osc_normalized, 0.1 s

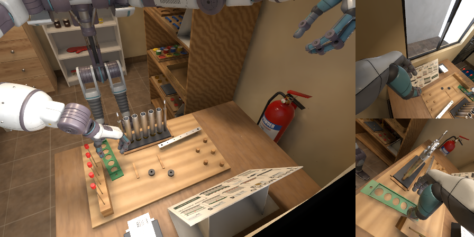R 589 -53 104, 10 -16 -98, -13 98 -18, 61, tips 21 17 154, 34 99 155, 9 99 155. L 808 541 597, -25 -47 -85, -96 21 18, 42, tips 22 -27 153, 30 -89 155, 6 -89 154. Base. Camera 1145 -17 807, -63 32 -71, 41 91 4

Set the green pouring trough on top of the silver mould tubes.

[-0.044, -0.026, -0.016, 0.036, -0.019, 0.007, -0.14, 0.000, 0.000, 0.000, 0.000, 0.000, 0.000, 0.000, 0.000, 0.000, 0.000, 0.000, 0.000, 0.000, 0.000, 0.000, 0.29, 0.000, 0.000, 0.000, 0.000, 0.000, 0.000, 0.000, 0.000, 0.000, 0.000, 0.000, 0.000]
